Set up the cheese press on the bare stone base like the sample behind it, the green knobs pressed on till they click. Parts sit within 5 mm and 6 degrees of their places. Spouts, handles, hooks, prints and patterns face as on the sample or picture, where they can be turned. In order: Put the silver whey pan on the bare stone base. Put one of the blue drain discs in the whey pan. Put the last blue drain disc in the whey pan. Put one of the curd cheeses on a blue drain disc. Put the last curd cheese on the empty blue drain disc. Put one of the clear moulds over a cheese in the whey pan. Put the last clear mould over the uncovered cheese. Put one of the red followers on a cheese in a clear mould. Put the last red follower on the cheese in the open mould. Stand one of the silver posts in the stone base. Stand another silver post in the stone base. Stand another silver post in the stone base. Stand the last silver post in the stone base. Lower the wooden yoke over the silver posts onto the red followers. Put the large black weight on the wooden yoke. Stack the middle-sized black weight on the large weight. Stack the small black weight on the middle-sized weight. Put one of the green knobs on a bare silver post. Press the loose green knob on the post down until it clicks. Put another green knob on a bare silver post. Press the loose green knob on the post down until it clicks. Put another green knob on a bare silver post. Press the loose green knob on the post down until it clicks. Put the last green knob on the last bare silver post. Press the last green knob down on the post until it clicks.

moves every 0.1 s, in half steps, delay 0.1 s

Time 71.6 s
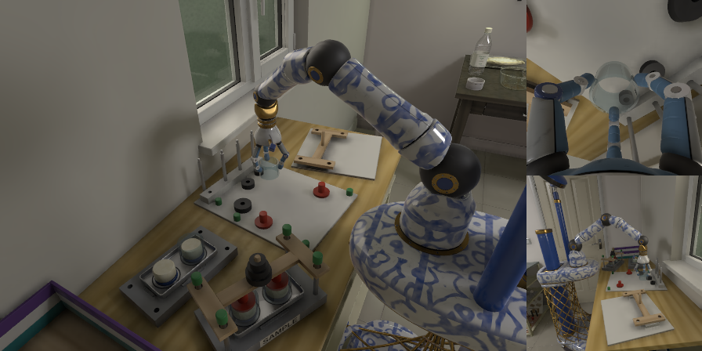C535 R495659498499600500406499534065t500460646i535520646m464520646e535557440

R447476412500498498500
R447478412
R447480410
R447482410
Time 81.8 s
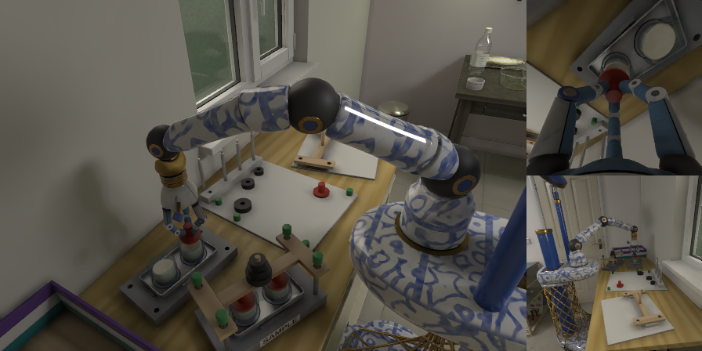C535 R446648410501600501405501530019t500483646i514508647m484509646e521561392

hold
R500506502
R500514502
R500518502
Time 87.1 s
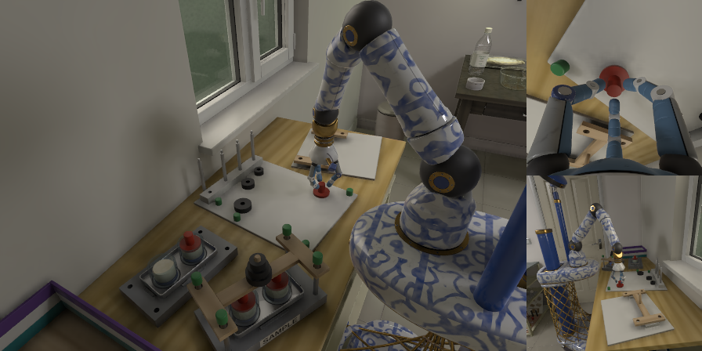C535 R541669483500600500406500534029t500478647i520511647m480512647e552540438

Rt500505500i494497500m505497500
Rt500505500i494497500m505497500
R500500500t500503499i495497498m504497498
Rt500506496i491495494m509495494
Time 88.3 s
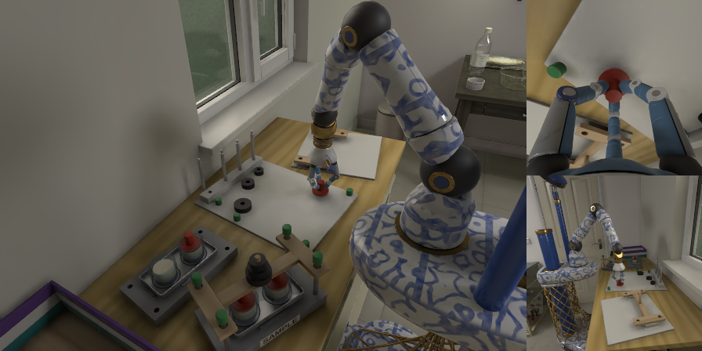C535 R539668481500600500406500534019t500482646i515509646m485509646e552539436

R429462438
R421464434500498500500
R419468434
R421470434
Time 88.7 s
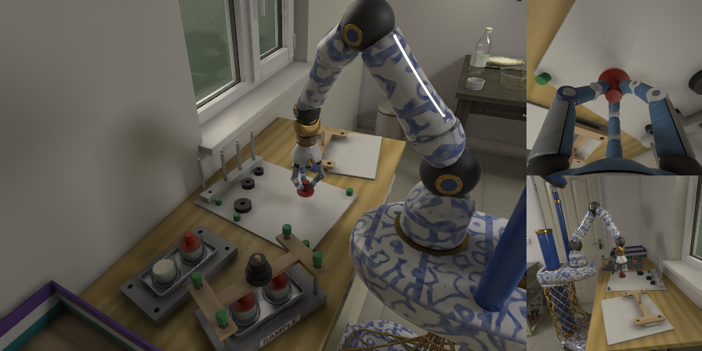C535 R524659469500600500406500533019t500482646i515509646m485509646e549535422

R419472434
R419474432
R419474432498498500500
R419474432
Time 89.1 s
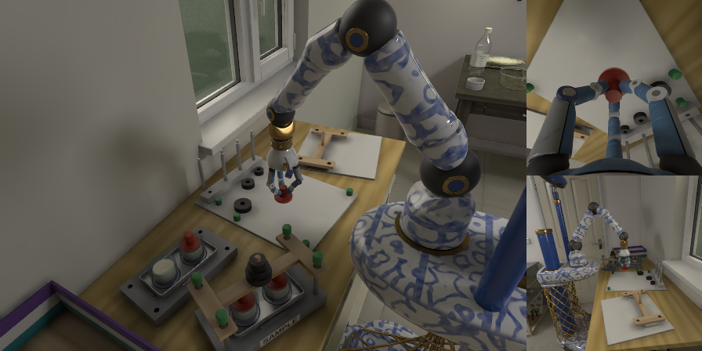C535 R506653454500600500406500533019t500482646i515509646m485509646e546534411

R419476432e478512458
R417478433
R417478433500498502500
R419478432
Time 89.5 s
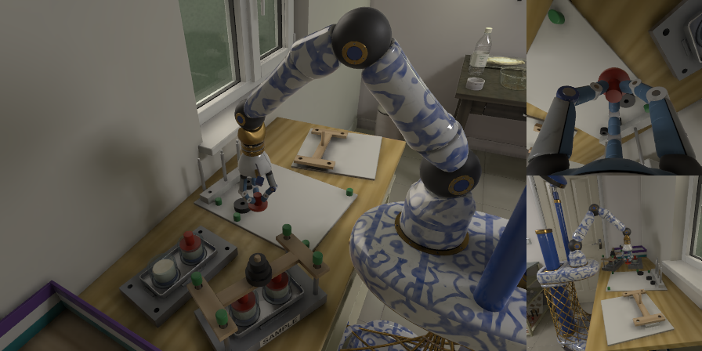C535 R487647438500600500405500532019t500482646i515509646m485509646e541537402

R419480432
R417482431
R417482431
R417484433500498500500
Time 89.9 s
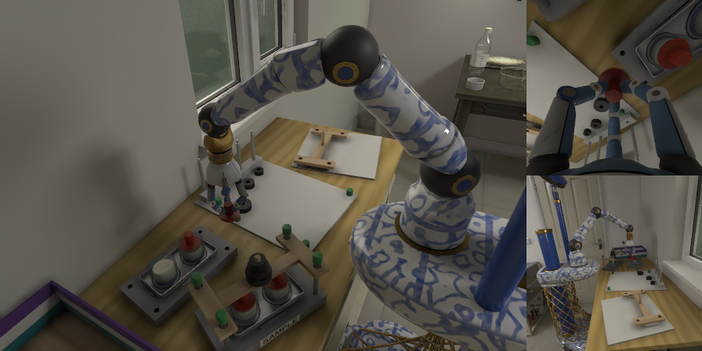C535 R469643423500600500405500532019t500482646i515509646m485509646e535542396

R417490431i489492494
R417494431
R415498431498498502500
R417506433
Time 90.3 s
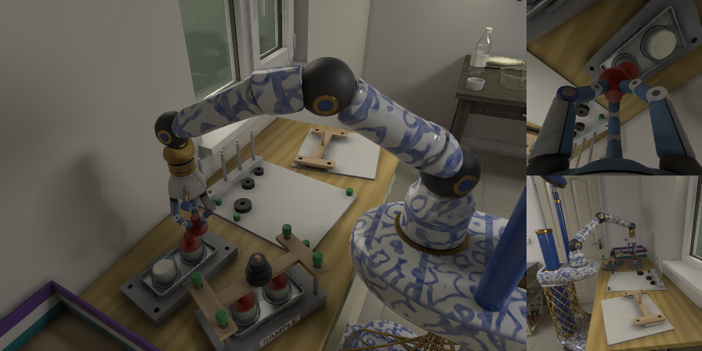C535 R450640408501600500405501531019t500482646i515508646m485509646e526554391

R425520439
R435532449
R458540467
R480542484
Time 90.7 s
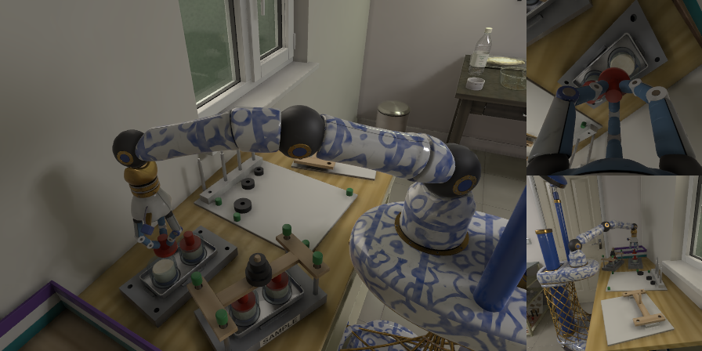C535 R434644394501600500405501530019t500482646i515508646m485509646e515576391

R493524495
R496506501
hold
hold
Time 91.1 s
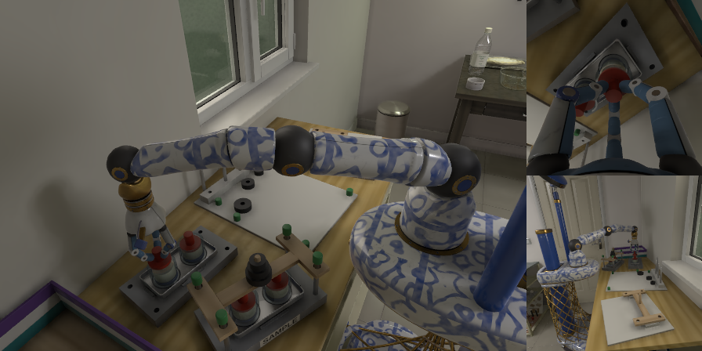C535 R431649392500600500405500530019t500482646i515508646m485509646e512583392

R502506502
R502512502
R502514500
R502516500
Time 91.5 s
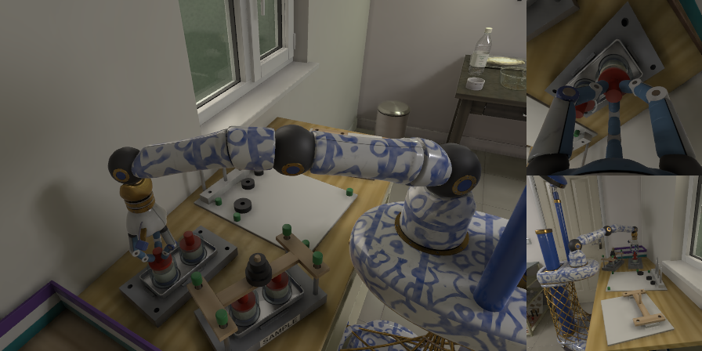C535 R431651392500600499405500530019t500482646i515508646m485509646e513582391

R500516500
R500514500
R500508500
R500502500
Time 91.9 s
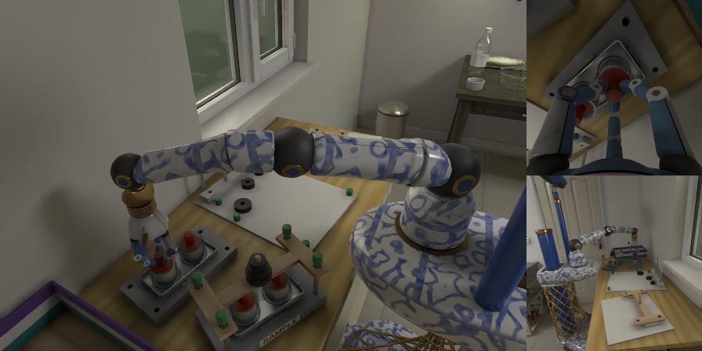C535 R431655392500600499405500530019t500482646i515508646m485509646e512583391

hold
hold
Rt500505498i494496497m506496497
Rt500499500i499500500m501500500
R500500500500502500500i501500500m499500500
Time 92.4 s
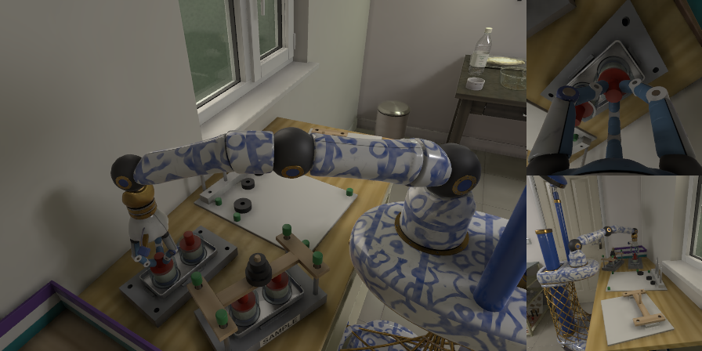C535 R431655392500600499405500530019t500482646i515508646m485509646e512583391

Rt500498500i501501500m499501500
Rt500498500i502501500m498501500
R500496500t500497500i502501500m498501500
R500478500t500493500i507504500m494504500
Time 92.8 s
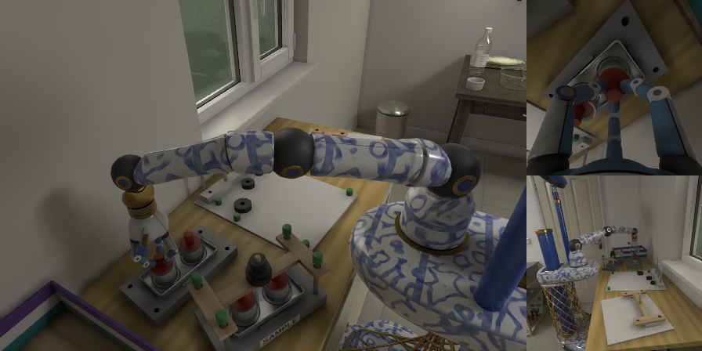C535 R431655392500600499405500531023t500480646i517509647m483510647e512584391

R500458502500498500500t500495500
R502452516500498502500t500496500m495503500
R504454534500500502500
R508460564501502504500
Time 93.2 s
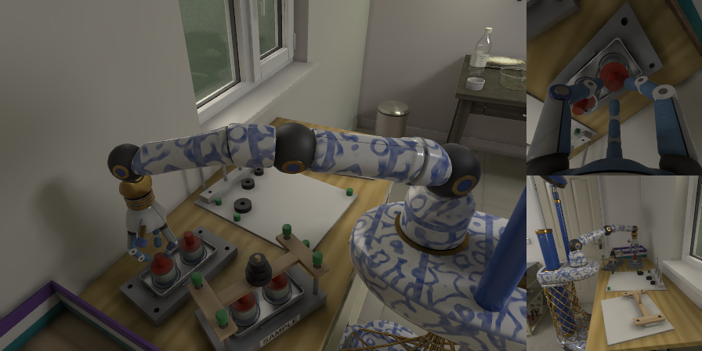C535 R431648393499600500405499530036t500474647i523513647m478513647e513580392

R510466590501504506500e515450521
R513472602503504505500
R512478606503504505500
R512480608503506505500
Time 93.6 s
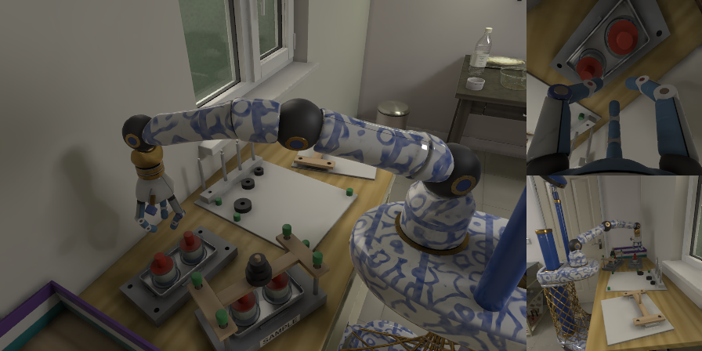C535 R433640411495600501405495532038t500473647i524513647m477514647e516570397

R512482608504506507500
R512486606504504507500
R512486606503504505500
R512488608503504505500
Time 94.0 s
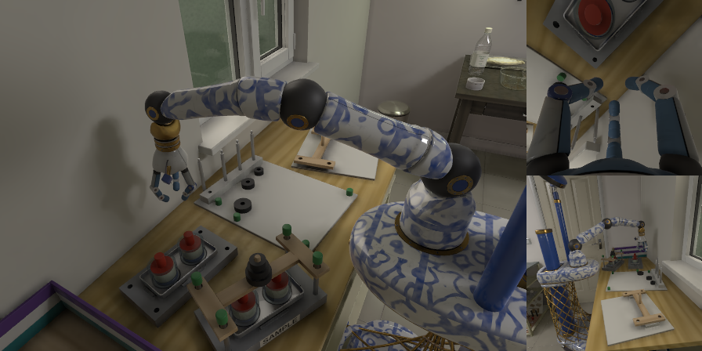C535 R436636435490599503407490535038t500473647i524513647m477514647e518565407

R512490608504504507500
R512492608504504507500
R512492608504504507500
R512496606504504507500
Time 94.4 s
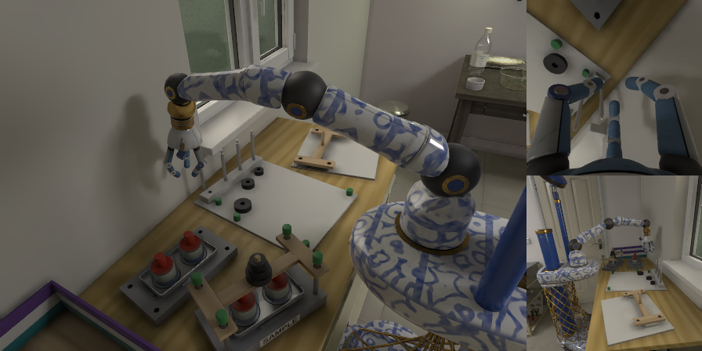C535 R439634459486599506409485538038t500473647i524513647m477514647e520566419

R510500598503504505500
R507508576503504503500
R505514550501502504500
R503510522
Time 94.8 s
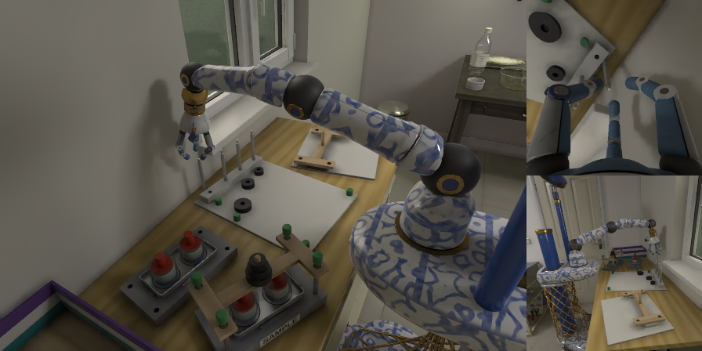C535 R441634481482598508411480540038t500473647i524513647m477514647e521574432

hold
R500500500
hold
R500502500t500503500i497498500m502498500
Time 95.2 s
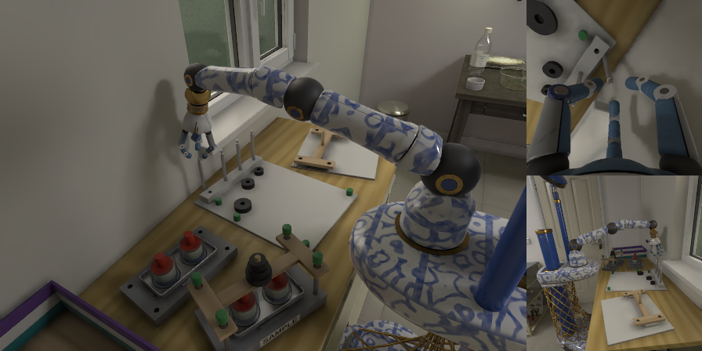C535 R441635483481598508411479540038t500473647i524513647m477514647e522575434

R500516502t500505500i495497500m504497500
R500532502i495497500m504497500
R500548500t500505500i495497500m505498500
R502562500t500505500i495497500m505498500
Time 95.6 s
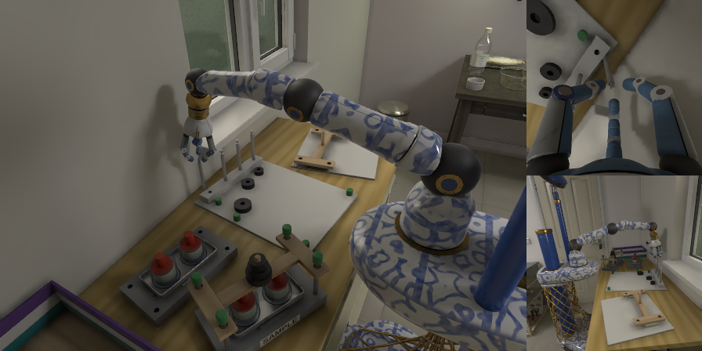C535 R441640484481598508411479541029t500478646i519511647m480511647e521576434

R502566500t500505500i495497500m505498500
R500562500t500505500i494497500m505497500
R500552500t500505500i494497499m505497500
R500538500t500505500i494497499m505497500
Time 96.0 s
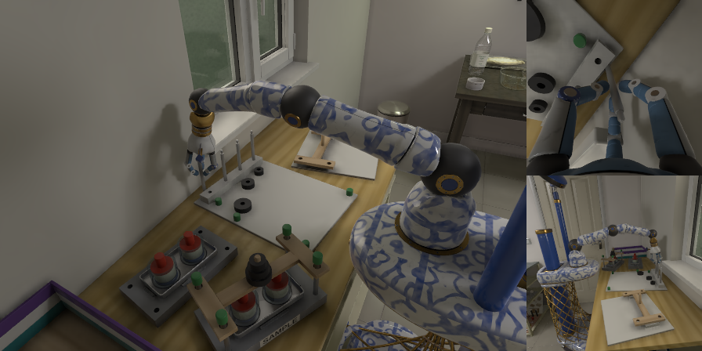C535 R442655484481598508411480540017t500484647i514508647m485509647e520579434

R500518500t500505500i495497500m505497500
R500504500t500505500i496498500m505497500
Rt500502499i497498498m504498498
Rt500504497i493496495m508495495
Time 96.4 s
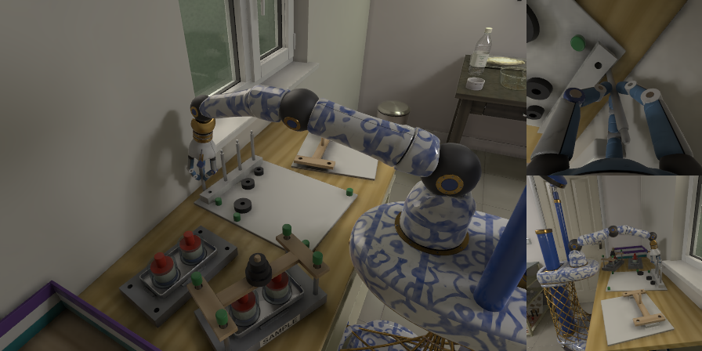C535 R442658484481598508411479540009t500488647i510506648m489507648e520581434

Rt500507495i489494492m511493492
R500500500t500508496
Rt500508496
Rm510494494
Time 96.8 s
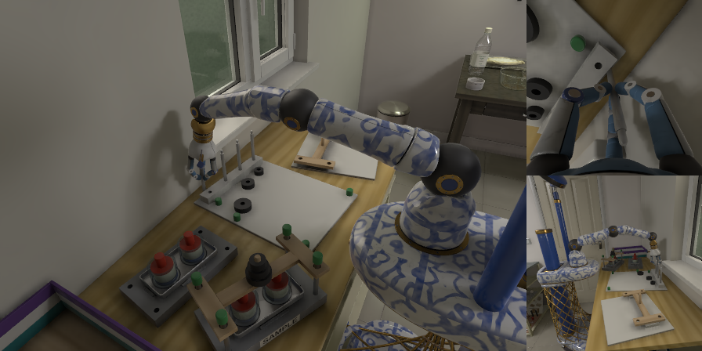C535 R442658484481598508411479541007t500488646i509505646m489506646e519581434

hold
hold
R500482500
R500464500
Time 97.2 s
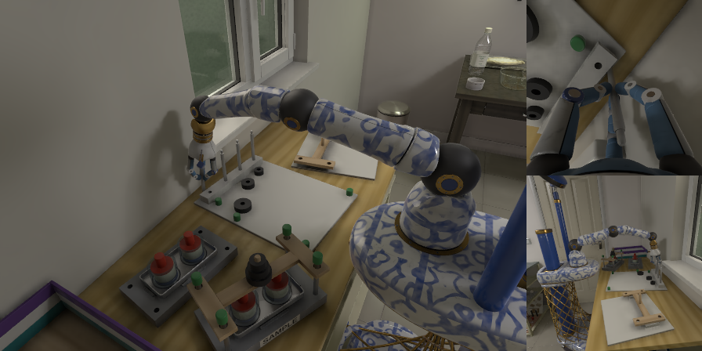C535 R442658484481598508411479541007t500488646i509505646m489506646e519581434

R502454498
R500450490
R497452462e498462464
R495456433500500498500e498452445
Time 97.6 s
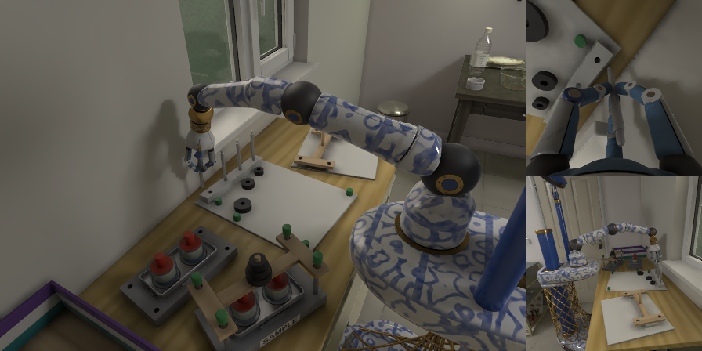C535 R441648482481598508411479541007t500488646i509505646m489506646e520577433

R493460413
R492466403500498498500
R493470397
R493472395499500496500
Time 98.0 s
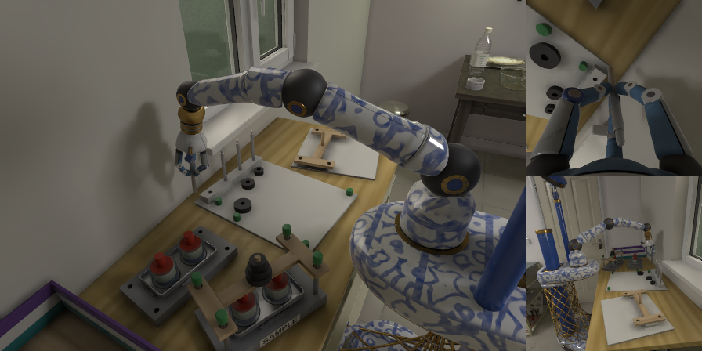C535 R439640462482598508410480540007t500488646i509505646m489506646e520566420

R491474395499500496500
R491476395
R493478395498498498500
R493478395
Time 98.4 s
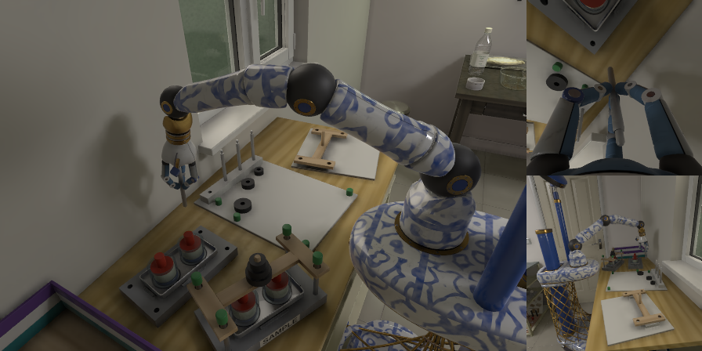C535 R437635438483598508410481540007t500488646i509505646m489506646e522559406

R491478395499498496500
R491478395
R491480395
R491480395498500498500i490496495e501510451
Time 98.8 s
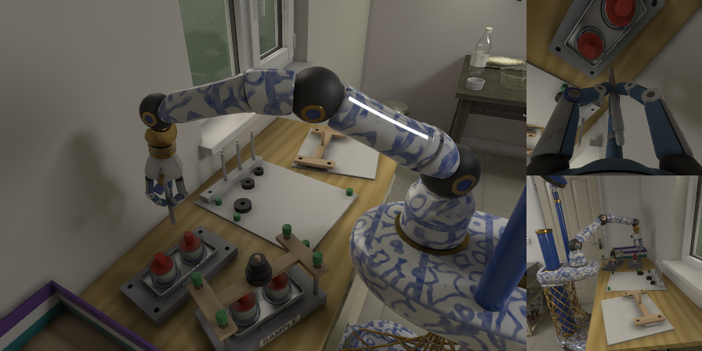C535 R435630415485599507409483539007t500488646i509505646m489506646e523557395

R492484393
R490488394500498498500
R491498395499498496500
R491514397
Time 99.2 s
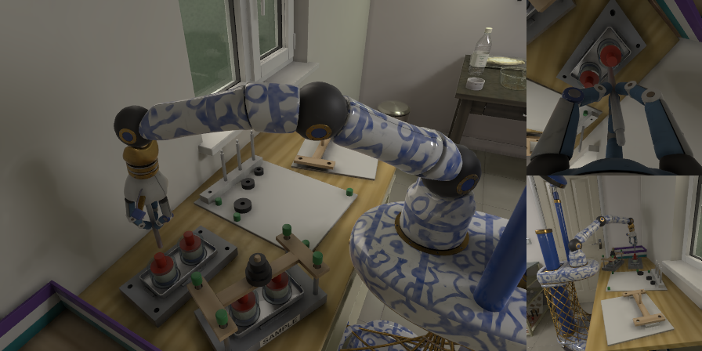C535 R433627391486599506409485538007t500488646i509505646m489506646e523560385

R492536410
R495556423
R496578446498498498500
R496588466
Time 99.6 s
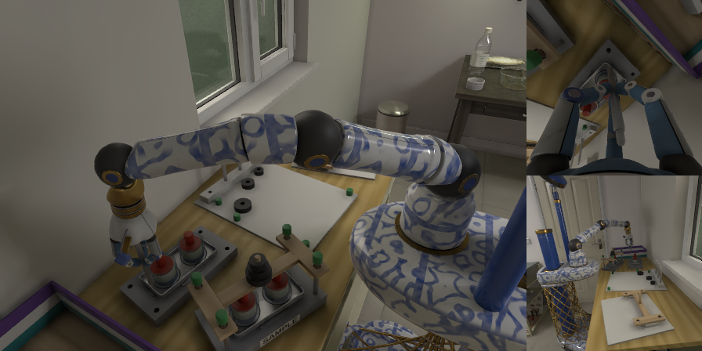C535 R431637372488599506409486538007t500488646i509505646m489506646e520568377

R498574484
R501550494
R502524498
hold
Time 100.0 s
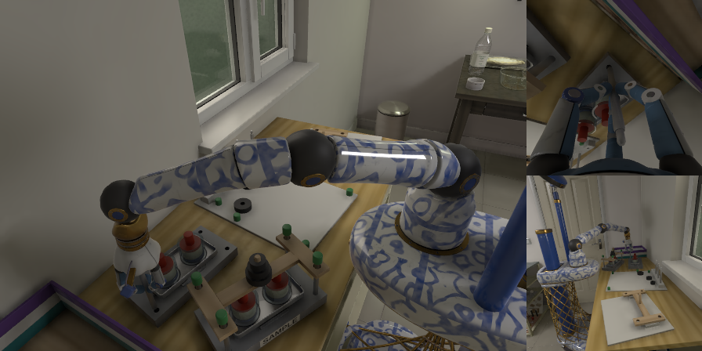C535 R431652369488599505408487538007t500488646i509505646m489506646e518576374

hold
hold
R500500502
R500502502
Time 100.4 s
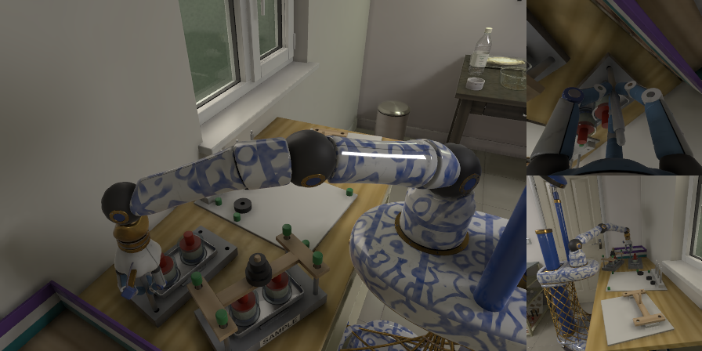C535 R431652369488599505408487538007t500488646i509505646m489506646e518576374

R500506502
R502508502
R502508502
R500506500
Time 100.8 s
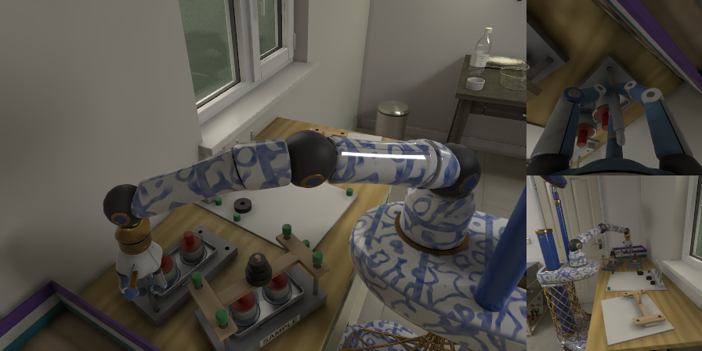C535 R431654369488599505408487538007t500488646i509505646m489506646e518576374

R500508500
R500510500
R500510500
R500508502
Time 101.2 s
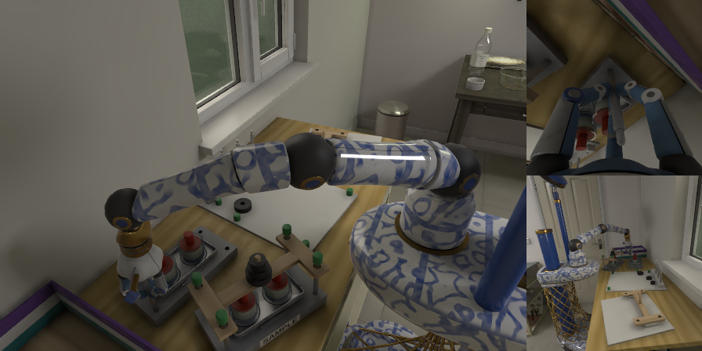C535 R431656369488599505408487538007t500488646i509505646m489506646e518577374

R500508502
R502508500
R502510500
R500510500
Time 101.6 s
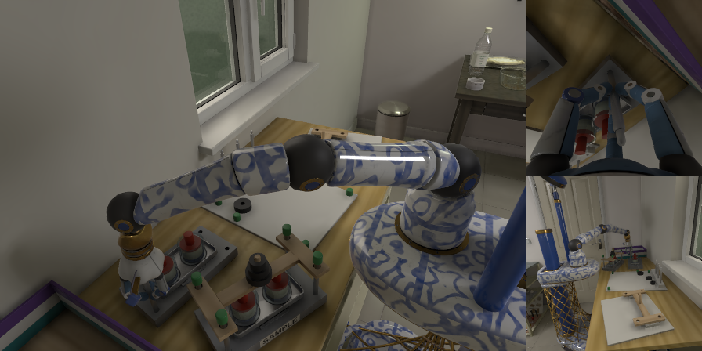C535 R431658369488599505408487538007t500488646i509505646m489506646e518578374

R500508500
hold
hold
hold
